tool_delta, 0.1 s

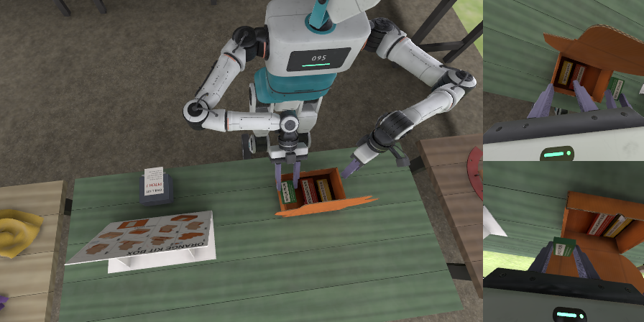R 184 905 242, 8 77 -63, 99 1 14, 53. L 401 828 278, -7 98 -16, -82 -15 -55, 51. Base. Camera 1053, 1 94 35, 100 -1 0

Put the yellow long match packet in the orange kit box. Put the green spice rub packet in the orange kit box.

R502542517499499500495 L513476458496491462500 B500500500
